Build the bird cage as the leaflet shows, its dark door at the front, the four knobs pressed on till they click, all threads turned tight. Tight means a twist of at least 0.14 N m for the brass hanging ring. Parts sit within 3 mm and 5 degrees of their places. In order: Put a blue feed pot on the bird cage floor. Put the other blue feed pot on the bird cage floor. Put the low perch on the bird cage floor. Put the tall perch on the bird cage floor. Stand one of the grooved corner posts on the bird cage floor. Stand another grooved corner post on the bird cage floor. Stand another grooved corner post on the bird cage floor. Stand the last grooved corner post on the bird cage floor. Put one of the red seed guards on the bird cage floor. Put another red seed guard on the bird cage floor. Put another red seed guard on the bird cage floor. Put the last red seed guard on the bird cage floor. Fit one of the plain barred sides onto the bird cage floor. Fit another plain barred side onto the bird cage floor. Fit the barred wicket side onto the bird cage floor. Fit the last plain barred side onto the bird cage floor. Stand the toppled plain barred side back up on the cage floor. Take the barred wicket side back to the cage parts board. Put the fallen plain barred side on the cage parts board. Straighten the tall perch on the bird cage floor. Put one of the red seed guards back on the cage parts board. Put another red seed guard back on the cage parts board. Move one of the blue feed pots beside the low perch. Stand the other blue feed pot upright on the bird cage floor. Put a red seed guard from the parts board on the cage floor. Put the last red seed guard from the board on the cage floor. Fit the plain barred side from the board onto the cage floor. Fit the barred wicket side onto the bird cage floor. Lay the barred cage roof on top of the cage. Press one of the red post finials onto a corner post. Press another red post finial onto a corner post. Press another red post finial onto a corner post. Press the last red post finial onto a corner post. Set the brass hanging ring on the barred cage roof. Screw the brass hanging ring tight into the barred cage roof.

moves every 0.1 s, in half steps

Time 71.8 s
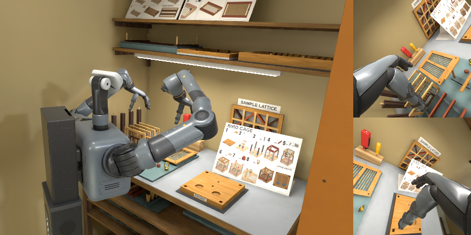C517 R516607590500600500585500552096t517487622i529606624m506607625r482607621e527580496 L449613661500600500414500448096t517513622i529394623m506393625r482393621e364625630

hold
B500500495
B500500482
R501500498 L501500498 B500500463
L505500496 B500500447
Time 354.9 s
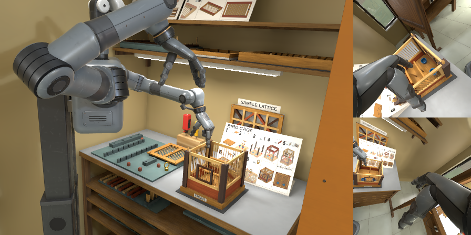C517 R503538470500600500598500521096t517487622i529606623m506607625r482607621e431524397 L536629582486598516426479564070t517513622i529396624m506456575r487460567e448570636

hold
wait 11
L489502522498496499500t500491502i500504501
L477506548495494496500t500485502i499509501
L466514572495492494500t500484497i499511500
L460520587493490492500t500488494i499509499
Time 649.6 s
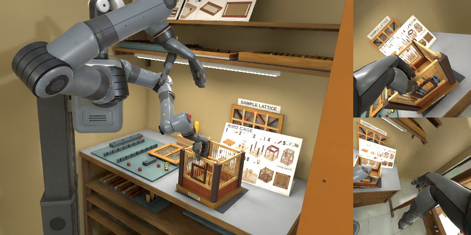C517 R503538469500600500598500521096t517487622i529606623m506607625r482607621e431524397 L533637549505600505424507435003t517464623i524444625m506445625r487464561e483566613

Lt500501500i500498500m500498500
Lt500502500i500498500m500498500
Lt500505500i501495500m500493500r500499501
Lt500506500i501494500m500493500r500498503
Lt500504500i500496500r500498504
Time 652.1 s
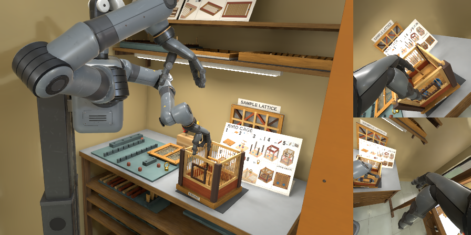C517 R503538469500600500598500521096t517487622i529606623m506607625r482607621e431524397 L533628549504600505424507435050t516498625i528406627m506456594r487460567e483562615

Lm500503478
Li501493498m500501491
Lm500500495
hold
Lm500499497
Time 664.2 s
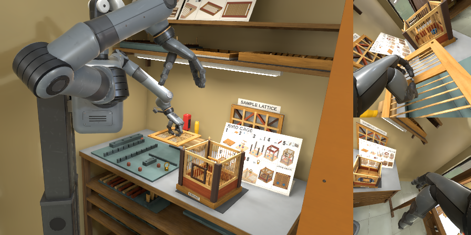C517 R503538469500600500598500521096t517487622i529606623m506607625r482607621e431524397 L505647644502600499413502549006t517470608i525441609m506455564r487458557e421542643

L518432419498504499500
L525438416
L530444415498502499500
L536448412498502499500
L541454411497502500500
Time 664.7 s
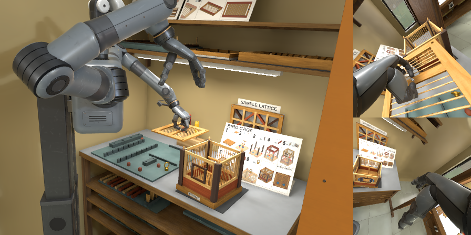C517 R503538469500600500598500521096t517487622i529606623m506607625r482607621e431524397 L513631621503600499414503551006t517470608i525441609m506455564r487458557e419533642

L548462411
L554470413500502500500
L558478411e544538508
L563482412
L563484415500502500500
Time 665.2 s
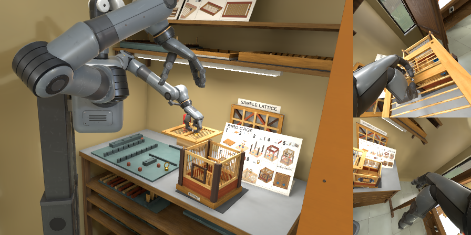C517 R503538470500600500598500521096t517487622i529606623m506607625r482607621e431524397 L529624597502600498415503552006t517470608i525441609m506455564r487458557e429542643

L562488417
L565488416500502500500
L566490417
L562496419500502500500
L558508426e578540466
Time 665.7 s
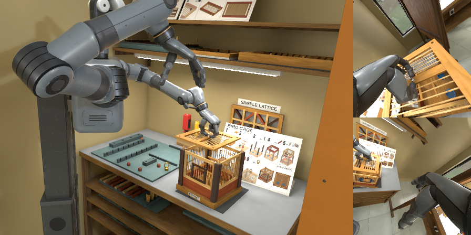C517 R503538470500600500598500521096t517487622i529606623m506607625r482607621e431524397 L547623574501600498416502554006t517470608i525441609m506455564r487458557e450557639

L543518445501502498500
L521526471501502498500
L504524491
R496498505 L498512503
hold
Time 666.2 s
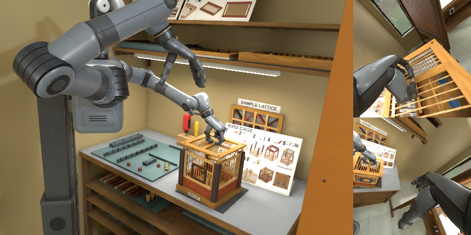C517 R503538470500600500598500521096t517487622i529606623m506607625r482607621e431524397 L551628568501600499416501555006t517470608i525441609m506455564r487458557e459563634

R498500499 L499498502
hold
hold
hold
hold
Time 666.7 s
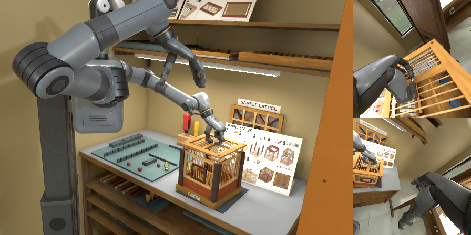C517 R503538469500600500598500521096t517487622i529606623m506607625r482607621e431524397 L551628568501600499416502555006t517470608i525441609m506455564r487458557e458563634

hold
L500506500500500503500
L501512498502502504500
L500512497500502503500
L500512497
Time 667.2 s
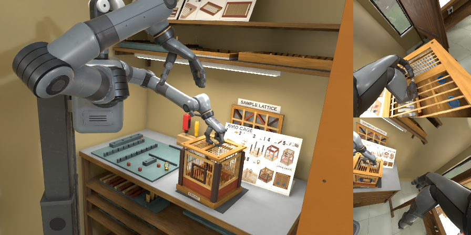C517 R503538469500600500598500521096t517487622i529606623m506607625r482607621e431524397 L551630568499600499417500556006t517470608i525441609m506455564r487458557e459564633

L498512499
L499512502
L499508502
hold
hold
hold
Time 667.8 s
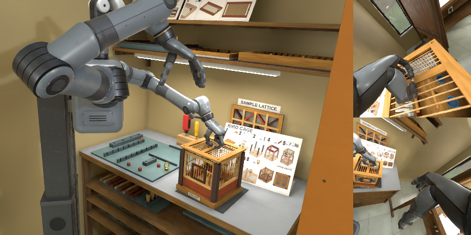C517 R503538469500600500598500521096t517487622i529606623m506607625r482607621e431524397 L551633568499600499417500556006t517470608i525441609m506455564r487458557e459565633

hold
hold
L500504500
L500510500
L500512500
L500510500
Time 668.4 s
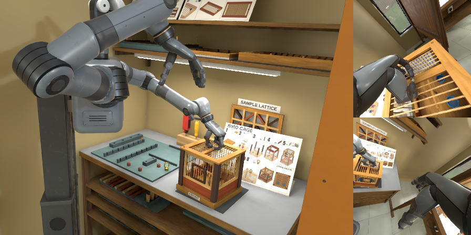C517 R503538469500600500598500521096t517487622i529606623m506607625r482607621e431524397 L551635568499600499417500556006t517470608i525441609m506455564r487458557e459566633

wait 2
L500502500t501490496i499510495r500499500
L500502500t501497499i500503499r500499500
Lt500501500i500499500r500501500
Lt500502500i500498500r500501500
Lt500503500i500497500
Lt500503500i500497500
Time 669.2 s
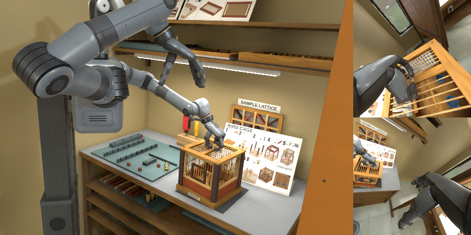C517 R503538469500600500598500521096t517487622i529606623m506607625r482607621e431524397 L551635568499600499417500556009t517472608i525439609m506455564r487458557e459567632

Lt500505500i501493500m500501502r500500502
Li501492500m500501506r500501505
Li501492500m500502507r500502506
Lt500501500m500500507r500501506
L500498500i500499500m500500505r500500505
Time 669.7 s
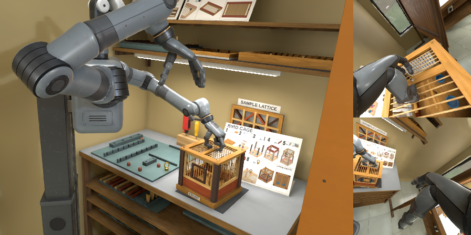C517 R503538469500600500598500521096t517487622i529606623m506607625r482607621e431524397 L551635568499600499417500556017t517477608i526430609m506457571r487460563e459567632

L500478500t500498500i500502500m500499504
L500458500t501495498i500506498m500500501r500500501
L498452499t501491498i499508497m500500497r500500497
L497462500t500501500i500500501m500500501r500500501
L500478500i500497502
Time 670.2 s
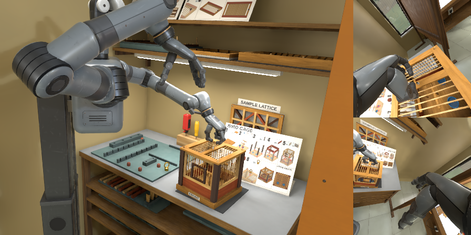C517 R503538469500600500598500521096t517487622i529606623m506607625r482607621e431524397 L551626568499600499417500556008t518471606i526436607m506456573r487460564e459562634

hold
hold
hold
hold
Lt500502504i500496505m500500504
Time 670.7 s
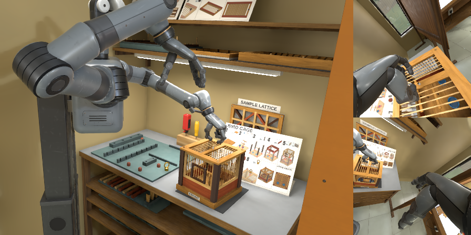C517 R503538469500600500598500521096t517487622i529606623m506607625r482607621e431524397 L551625568499600499417500556015t517476607i526432609m506456575r487460567e459562634

Lt499512512i501484514m500495522
Lt499525516i502471515m500471543
Lt500532510i503471508m500448542
Li502479500m500448525
Lm500463507
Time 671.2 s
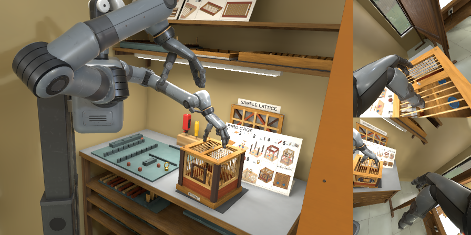C517 R503538469500600500598500521096t517487622i529606623m506607625r482607621e431524397 L551626568499600499417500556092t517509623i529395624m506405625r487460567e459562634

Lt500506499m500482500
hold
hold
L498478503t500497501i500502501m500503500
L493460512500496497500t500491502i499508501m500509500
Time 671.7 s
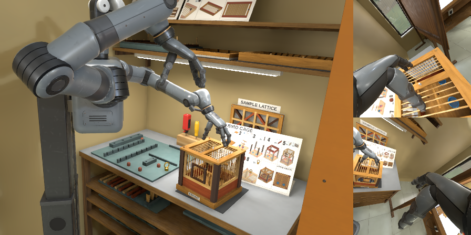C517 R503538469500600500598500521096t517487622i529606623m506607625r482607621e431524397 L551622569500600499417500555096t517512622i529395624m506395624r487460567e459561634

L476468539496486492500t500486502i499511501m500512500
L457488568492476487500i499512500m500512500
L444508583492470484500t500489500i499512500m500512500
R496498505 L437520588492468484500t500490499i499512500m500512500
R499498502 L435528581494468485500t500490499i499512500m500512500
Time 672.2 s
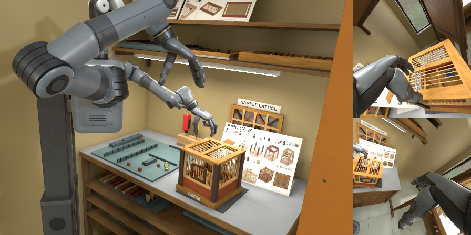C517 R503538470500600500598500522096t517487622i529606623m506607625r482607621e431524397 L538622588514599495407515532061t517493624i527415625m506415624r487460567e436556642

L431530573495468486500t500488500i499512500m500512500
L428532566498468489500t500488500i499511500m500512500
L423532563499466492500t500490500i500505500m500505500e414484496
L420532558498464493500t500498500i500504500m500504500e417486491
L419536552499464494500t500498500m500502500e421498486
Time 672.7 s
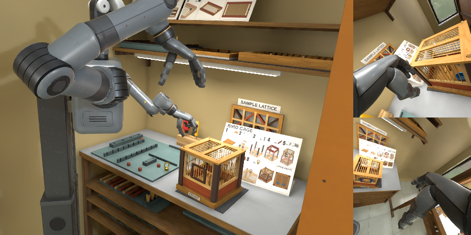C517 R503538469500600500598500521096t517487622i529606623m506607625r482607621e431524397 L518630606524597499403524501037t517480624i526427625m506427625r487460567e411553642

L418538546501464496500t501500500e429506482
L420538540501462498500t501492499i500505499m500504499r500500498e430510480
L422538534502462501500t499500500i500501500m500501500r500501500
L426538530500462503500t500494499i500503499m500503499r500500499
L429536525500462503500t499502500i500498500m500498500r500500501
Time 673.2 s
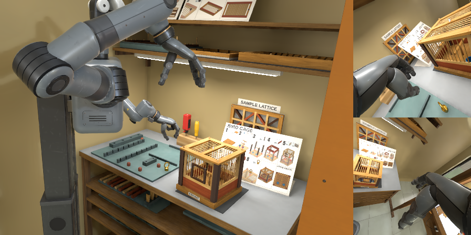C517 R503538469500600500598500521096t517487622i529606623m506607625r482607621e431524397 L496640615523597508408524468029t517476623i526431624m506430624r487460566e392556636

L430536520500462503500
L432536517498462503500m500498501e457524473
L435534514496462505500
L440530510498464506500
L444530508499464504500e477520481
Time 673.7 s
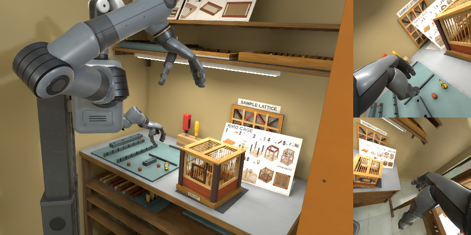C517 R503538470500600500598500521096t517487622i529606623m506607625r482607621e431524397 L478649619516598513425520438033t516478623i526429624m506428625r487460567e380563629

L445528507498464503500e482518481
L448526506496464505500e479524477
L449526505496464505500e477528473
L452526501496464505500e479530472
L453524500495464504500e480528470
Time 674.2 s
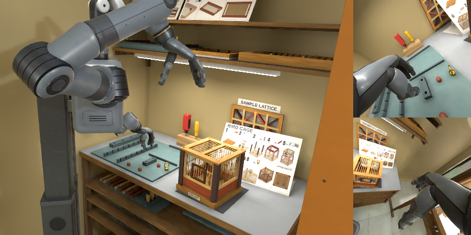C517 R503538470500600500598500521096t517487622i529606623m506607625r482607621e431524397 L464656621508599513450516415033t516478623i526429624m506428625r487460567e374569622

L453522500495464504500
L456522499495464504500
L456524499495464504500
L456524499495464504500
L458522499493464502500e487522470
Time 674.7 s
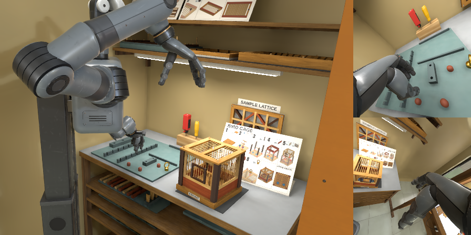C517 R503538469500600500598500521096t517487622i529606623m506607625r482607621e431524397 L451663620502600509482509402033t516478623i526429624m506428625r487460567e368576613

L460524497494464501500e489520472
L460526497494464501500
L461528496494466501500
L465530497494470501500
L477532498496480502500
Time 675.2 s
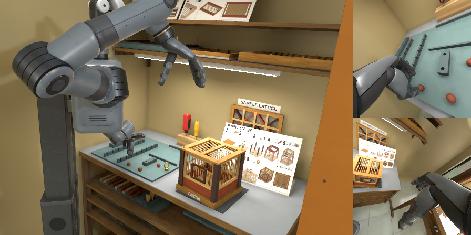C517 R503538469500600500598500521096t517487622i529606623m506607625r482607621e431524397 L441670619499600504513504401033t516478623i526429624m506428625r487460567e365582604

L490532500499492502500
L497522500500498500500
hold
hold
hold
hold
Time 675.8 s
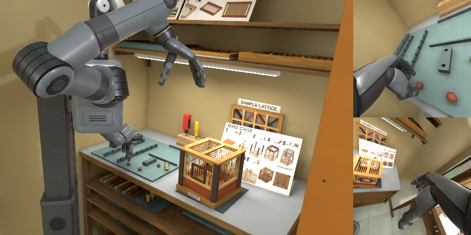C517 R503538469500600500598500521096t517487622i529606623m506607625r482607621e431524397 L440674619499600504515504401033t516478623i526429624m506428625r487460567e366585602

L500520500e508508506
L500540503
L500542503
L500534500
L500518500
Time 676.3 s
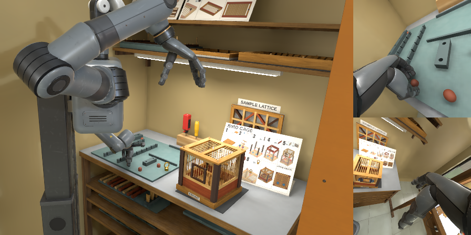C517 R503538470500600500598500521096t517487622i529606623m506607625r482607621e431524397 L440683619499600504514504401033t516478623i526429624m506428625r487460567e368588602

hold
hold
hold
L500500500t500498501i500501501m500503500
Lt500496501i500503501m500505500
Lt500495500i500504500m500505500
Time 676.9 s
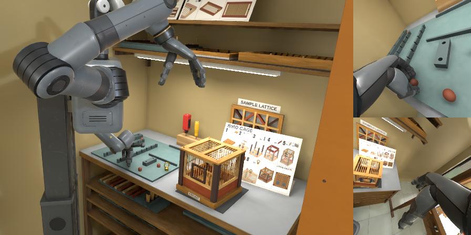C517 R503538470500600500598500521096t517487622i529606623m506607625r482607621e431524397 L440683619499600504514504401028t516476624i526431625m506432625r487460567e369589602

Lt500494500i499506500m500505500
Lt500495500i499506500m500505500
Lt500496500i499506500m500505500
Lt500495500i499506500m500506500
Lt500495500i499506500m500506500
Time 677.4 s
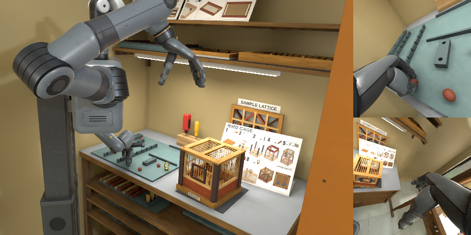C517 R503538469500600500598500521096t517487622i529606623m506607625r482607621e431524397 L440683619499600504514504401015t516470624i525439625m506439625r487460567e369589602

Lt500499500i500502500m500501500
Lt501493498i500504498m500503498r500500499
Lt502487495i500506497m500506496r500500497
Lt502483494i499508497m500508496
Lr500500497
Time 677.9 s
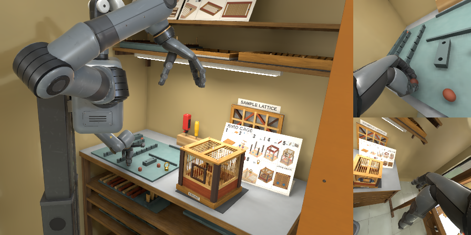C517 R503538469500600500598500521096t517487622i529606623m506607625r482607621e431524397 L440683619499600504514504401012t517468623i525440625m506440624r487460564e369589602

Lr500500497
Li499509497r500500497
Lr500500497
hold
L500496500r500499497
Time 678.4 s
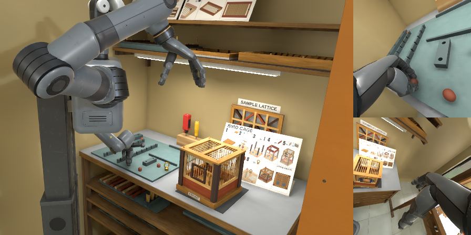C517 R503538469500600500598500521096t517487622i529606623m506607625r482607621e431524397 L440683619499600504514504401012t517468623i525440625m506440624r487460560e369589602

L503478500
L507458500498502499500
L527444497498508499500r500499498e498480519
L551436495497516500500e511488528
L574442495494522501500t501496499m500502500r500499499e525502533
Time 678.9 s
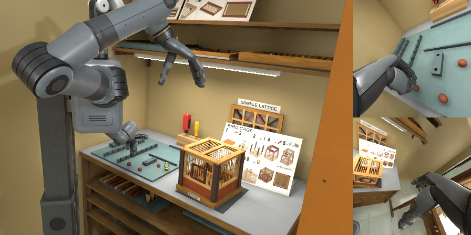C517 R503538469500600500598500521096t517487622i529606623m506607625r482607621e431524397 L448669618499600502506502400000t518457620i524446623m506447621r487458556e368585605

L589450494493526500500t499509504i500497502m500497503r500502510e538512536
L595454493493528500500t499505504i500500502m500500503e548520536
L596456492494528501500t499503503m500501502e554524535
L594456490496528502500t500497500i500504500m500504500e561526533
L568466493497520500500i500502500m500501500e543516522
